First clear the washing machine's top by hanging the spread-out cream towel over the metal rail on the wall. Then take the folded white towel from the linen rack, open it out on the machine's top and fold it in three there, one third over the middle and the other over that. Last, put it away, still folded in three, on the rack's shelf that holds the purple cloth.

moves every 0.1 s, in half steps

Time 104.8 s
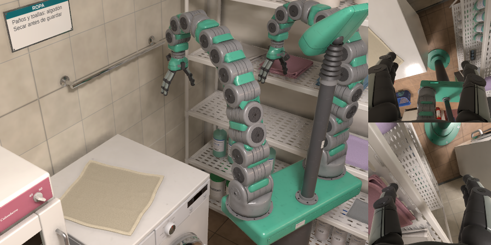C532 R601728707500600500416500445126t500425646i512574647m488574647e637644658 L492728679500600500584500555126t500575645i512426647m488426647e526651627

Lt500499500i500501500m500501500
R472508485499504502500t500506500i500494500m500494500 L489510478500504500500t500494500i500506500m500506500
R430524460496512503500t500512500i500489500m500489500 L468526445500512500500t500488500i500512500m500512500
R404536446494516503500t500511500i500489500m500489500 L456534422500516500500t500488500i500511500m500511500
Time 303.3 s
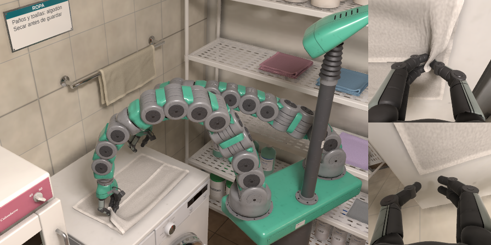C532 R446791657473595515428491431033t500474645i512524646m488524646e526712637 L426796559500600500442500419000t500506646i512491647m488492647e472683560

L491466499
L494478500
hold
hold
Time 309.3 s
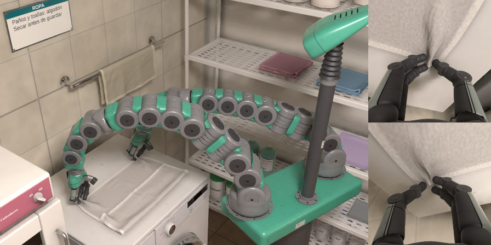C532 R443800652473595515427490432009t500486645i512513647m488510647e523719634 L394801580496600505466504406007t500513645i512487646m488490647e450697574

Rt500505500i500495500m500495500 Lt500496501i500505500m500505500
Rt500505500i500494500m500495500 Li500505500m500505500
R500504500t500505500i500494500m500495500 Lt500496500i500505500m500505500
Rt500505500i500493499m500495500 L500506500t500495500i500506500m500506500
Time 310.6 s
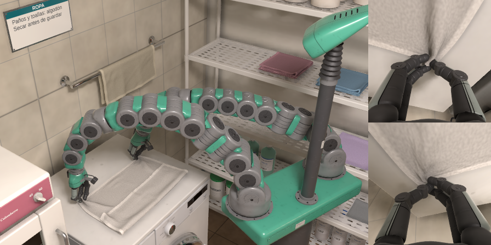C532 R443799651473595515427490432000t500500643i512503645m488500646e523718633 L394799580497600505466504406000t500507645i512491646m488497647e450696574

R519450487503500501500 L518450485501502502500
R526448483 L529448480502502506500
R532446476504500505500 L537450473504500507500
R542452473504500505500 L544452468507500508500
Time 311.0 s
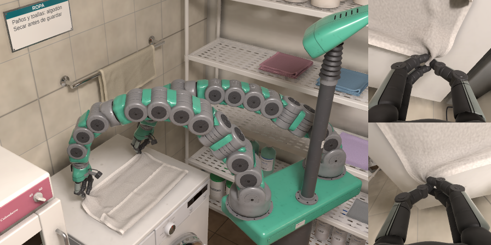C532 R448788648471594517427490432000t500500643i512502645m488500646e529706631 L400789576493600507466504406000t500507645i512491646m488497647e459687569

R544452468504500507500 L547456465508500510500
R547462465506500506500 L551462464508500512500e569456453
R552470461506500506500 L552468459510500511500
R553478463505500509500 L555474458510500511500
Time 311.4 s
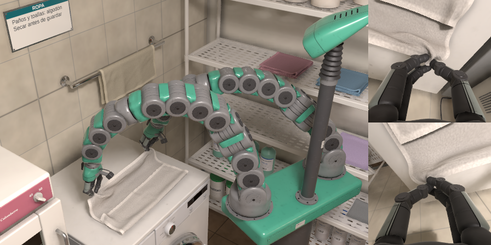C532 R458780640466592521428489431000t500500643i512502645m488500646e541692627 L411780568484598514465507407000t500507645i512492646m488498647e474677558

R555490462505500509500 L555488458511500515500
R554506460507500508500 L558502459511500515500
R552520461507500508500e542488456 L555516458511500515500
R551530464507500508500e539496453 L553524459511500515500
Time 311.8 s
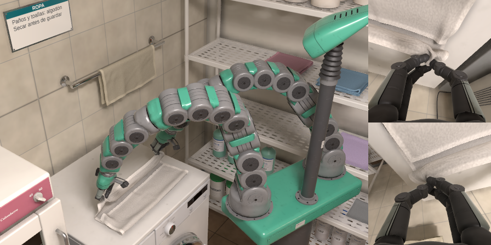C532 R470781632459588526429487431000t500500643i512502645m488500646e552686618 L422780559473594522464511407000t500507645i512492646m488498646e491675542

R545532466506500511500 L551536464511500515500
R541538471507500508500 L542538469510500516500
R535542478506500504500 L535540473508500512500
R525542481503500503500 L531542479507500508500
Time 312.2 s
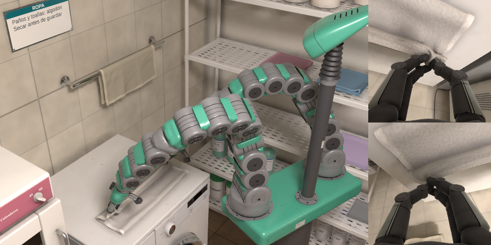C532 R478788625453583530430486430000t500500643i512502645m488500646e559689605 L432788553463588529463515408000t500507645i512492646m488498646e503683526

R525544485501500504500 L523542480504500507500
R520542485501500504500 L522542484504500505500
R514526491 L514528491
hold
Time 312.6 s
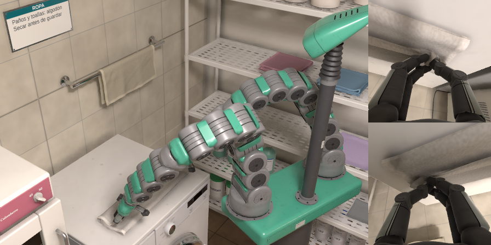C532 R483796623452582531430485430000t500500643i512502645m488500646e561694598 L436796550459586532462516409000t500507645i512492646m488499646e506690518

L499502498
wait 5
Ri500486492m500484491 Li500519491
Rt500508494i500494496m500493495 Lt500486492i500512494m500508494
R500500500t500490500i500510500m500510500 Lt500504498i500496498m500491499
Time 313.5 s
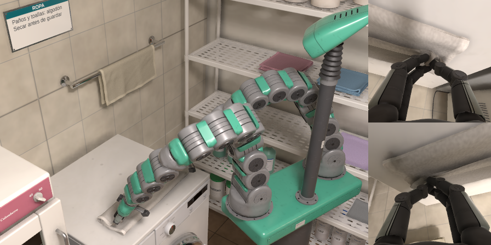C532 R483796623452582531430485430000t500500643i512502645m488500646e561694598 L436796550460586531462516409000t500507645i512491646m488498646e506690518

Rt500478502i500521502m500518501 Lt500516500i500486500m500479500
Rt500478503i500521502m500515501 Lt500519501i500484501m500479501
Rt500482502m500517501 Li500487501m500483501
Rt500492501 Lt500506501i500494501m500493501
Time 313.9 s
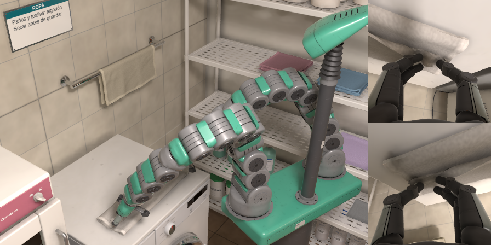C532 R483796623452582531430485430024t500478645i512521646m488517646e561694598 L436796550460586531462516409029t500524645i512478646m488478646e506690518

hold
hold
Li500501500m500501500
Lt500501500
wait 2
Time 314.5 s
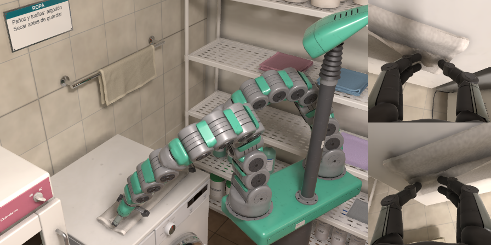C532 R483796623452582531430485430032t500475646i512523646m488524646e561694598 L436796550460586531462516409032t500525645i512476647m488476647e506690518

R510496492t500496500i500504500m500503500 L510496492t500504500i500497500m500497500
R518490485t500489500i500509500m500509500 L521490487500502500500t500510500i500491500m500491500
R520484485498496494500i500509500 L521482487495504498500
R514476487494494487500t500494500 L516476490489508493500t500505500
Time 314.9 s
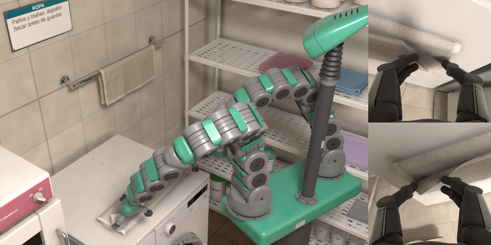C532 R486794620453583529431486429049t500466646i512531646m488531647e563691598 L440794547462587530461514409048t500534645i512469647m488469647e510688517

R501466491489490480500t500499500 L506466500481514487500
R491458499485484474500e473458596 L501458508475520481500e461436585
R488452502481480469500e467466602 L498454513471524476500
R485448501475476464500e463478595 L497450516467526471500
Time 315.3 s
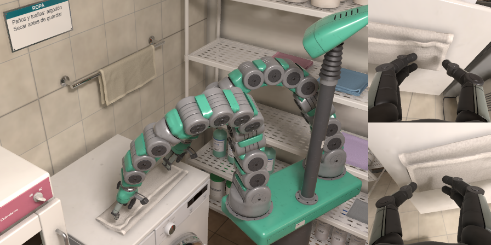C532 R485784619469594513438491422050t500466646i512533646m488533646e559683616 L441784548478596517448503414050t500534645i512467647m488467647e504676532

R487454500477478470500e464490569 L496454514472524474500
R492474501489488485500e480498534 L497476510485514486500
Re494502506 L499496504496504495500
hold
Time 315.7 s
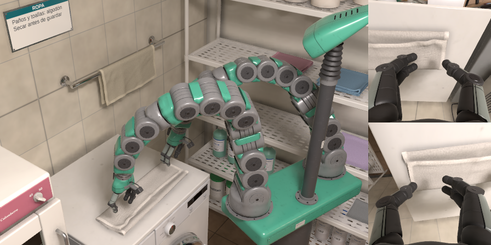C532 R484780619478597503443490418050t500466646i512533646m488533646e555681625 L441780550488599509441500419050t500534645i512467647m488467647e498670544

hold
hold
R488538515503498497500t500498500i500502500m500502500 L484538516505496502500t500502500i500498500m500498500
R475574525507494496500t500492500i500508500m500508500 L470572529510492503500t500507500i500492500m500492500
R476574523508496497500t500490500i500510500m500510500 L474572528510494503500t500510500i500489500m500490500
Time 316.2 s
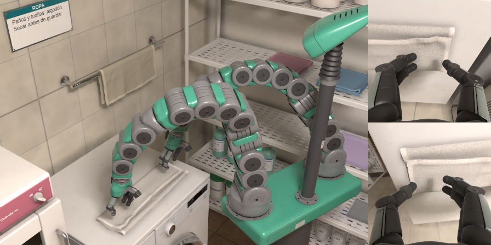C532 R482788622480598506444494417055t500463646i512535646m488535647e549687625 L437788553487598512444503417054t500536645i512465647m488465647e492675543

R486552513506498500500 L483552518508496504500
R493538504m500505500 L494540508
R498530501 L499532503
R500526500 L500526500
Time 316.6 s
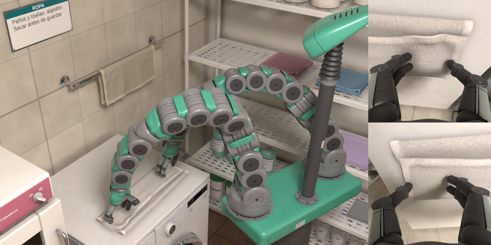C532 R479797623480598508445496416070t500456646i512543646m488543647e545693624 L435797555486598515445505417070t500544645i512457647m488457647e487682541

R501524502 L500522500
R501514502 L500514500
Rt500499500 Lt500501500m500499500
Rt500498500i500500501
Li500501500
Rt500503500i500497500m500497500 Lt500497501i500503500m500502500
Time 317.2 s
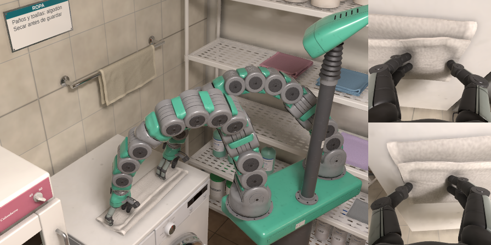C532 R480799623480598508445496416070t500457645i512544646m488544647e545694624 L435799555485598515445504417070t500544645i512456646m488457647e486683541

R497504497t500505500i500495500m500495500 L501506504t500495501i500505500m500505500
R496502495 L504504505
R496502493t500505500i500495500m500495500 L504504507t500495500i500505500m500505500
R496504493t500505500i500495500m500495500 L504504507t500495500i500505500m500505500
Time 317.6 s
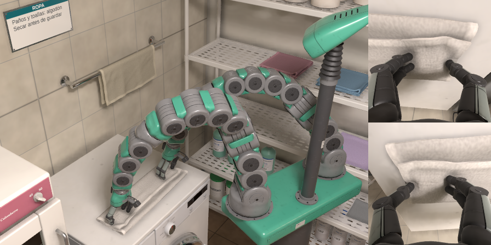C532 R479799622480598508445496416061t500461645i512539646m488539647e544695623 L436799556485598514445504416063t500541646i512460646m488461647e487683542

R496504493t500505500i500495500m500495500 L505506509t500495500i500505500m500505500
R496504495t500505501i500495501m500495500 L505506509t500495500i500505501m500505500
R496504495t500505501i500495501m500495500 L504504507t500495500i500505501m500505500
R496504493t500505500m500495500 L504504507t500495500i500505501m500505500
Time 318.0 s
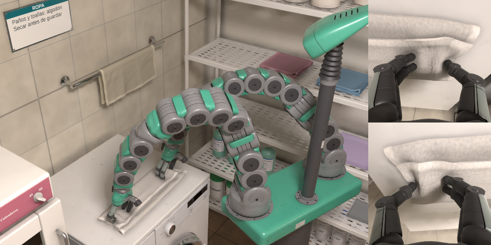C532 R478799621480598508445496416051t500465646i512533646m488533647e544695622 L436799557485598514445504416054t500537646i512465647m488466647e487682543

R496504493t500505500i500495500m500495500 L505506509t500495500i500505500m500505500
R498504494t500505500i500495500m500495500 L505506509t500495500i500505500m500506500
R498504494t500505500i500495500m500495500 L505506509t500495500i500505500m500506500
R496504493t500505500i500495500m500495500 L505506509t500495500i500505500m500506500
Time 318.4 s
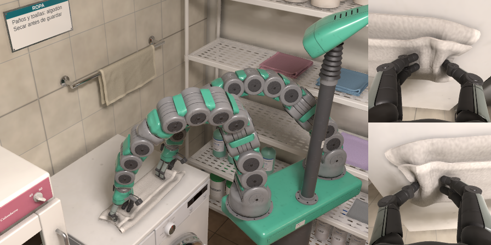C532 R477799620480598508445496416041t500470645i512528646m488528647e543695621 L437799559485598515445504416044t500533646i512471646m488472647e488682544

R496504493t500505500m500495500 L504506507t500495500i500505500m500506500
R496504493t500505500i500496500m500495500 L504506507t500495500i500504500m500506500
R496504493t500505500i500496500m500495500 L507506508t500495500i500504501m500506500
R496504493t500505500i500496501m500495500 L507506508t500495500i500504501m500506500
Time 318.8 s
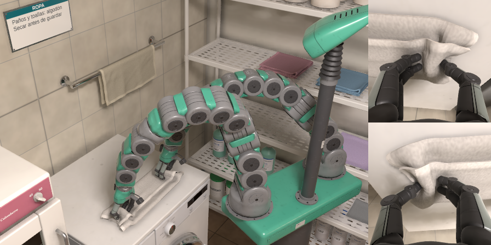C532 R476799619480598508445496416030t500476645i512523646m488522647e543696620 L438799560485598515445504416034t500529646i512477646m488479647e488682545

R496504493t500505500i500496501m500495500 L504506507t500495500i500504501m500506500
R495504491t500505500i500496501m500495500 L504506507t500495500i500504500m500506499
R495504491t500505500i500496500m500495500 L504506507t500495500i500505500m500507499
R496504493t500505500i500496500m500495500 L504506507t500495500i500504500m500506499
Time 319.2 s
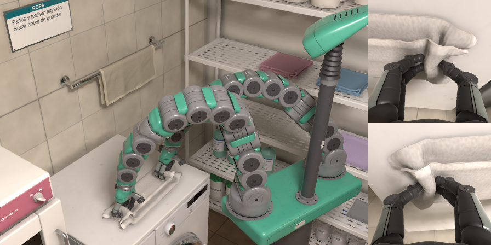C532 R476799617480598508445496417021t500480646i512517646m488517647e542696619 L439799561485598515445504416024t500525646i512482646m488484647e488681546

R496504495t500505500i500496501m500494500 L504506505t500494500i500504501m500506500
Rt500506500i500496501m500494500 Li500504501m500505500
Rt500501499i500496500m500494499 Lt500499500i500504501m500506500
Ri500494500m500493499 Lt500500499i500505500m500507499
Rm500493499 Li500506500m500508499
Ri500499500 Li500504500m500508499
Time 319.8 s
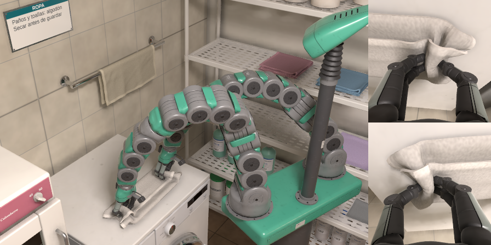C532 R475799617480598508445496416016t500479646i512514647m488511647e542696619 L439799562485598515445504416019t500524646i512487647m488490648e489681546

Rt500501500m500493499 Lt500499500i500501500m500508499
Rm500493499 Lt500499500m500506498
Rm500492499 Lt500490497i500509497m500510495
Rt500505499i500496499m500494498 Lt500481493i500516493m500517491
Rt500515495i500489496m500487494 Lt500474489i500521491m500521489
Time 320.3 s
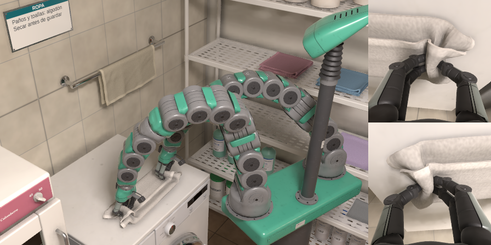C532 R475799617480598508445496416015t500479646i512514647m488509648e542696619 L439799562485598515445504416011t500520644i512490646m488493647e489681546

Rt500524490i500482493m500481490
Rt500525488i500480491m500479489 Lt500479491
Ri500481492m500479489 Lm500520490
Rt500523489
R501496502 L499496498
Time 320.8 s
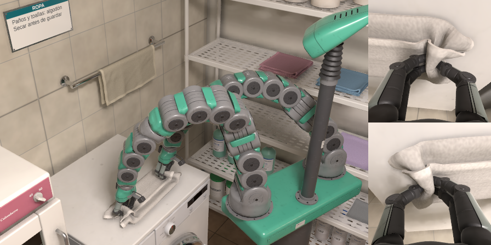C532 R475799617480598508445495416008t500484645i512510646m488508647e542697619 L439799562485598515445505416009t500519644i512490646m488493647e489681546

R500470500 L500470500
R497444499 L501444502i500518492
R497430497 L501432502m500520490
R499430498 L503430503e533458516
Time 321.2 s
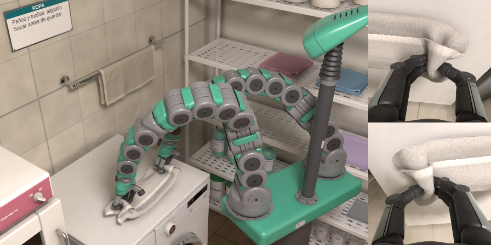C532 R475789616480598508445495416008t500484645i512509646m488507647e544691619 L440789562485598515445504416009t500519644i512491646m488494647e494676547

R497430497 L501428504
R497428497 L501430504m500520490
R499428496 L501428502
R499440496 L503438503
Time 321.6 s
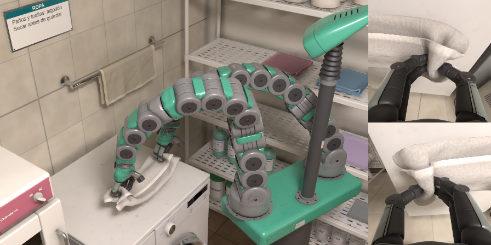C532 R475774616480598508445495416008t500484645i512509646m488507647e548684618 L440774563485598515445504416009t500519644i512492646m488494647e501667549

R499468498 L501464502
R497490499
L500500500
hold
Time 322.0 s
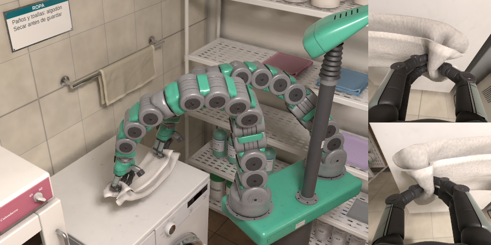C532 R474770615480598508445496416008t500484645i512509646m488507647e548682618 L440770563485598515445504417009t500519644i512492646m488494647e502665550

hold
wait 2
E489502
E463509
E429517
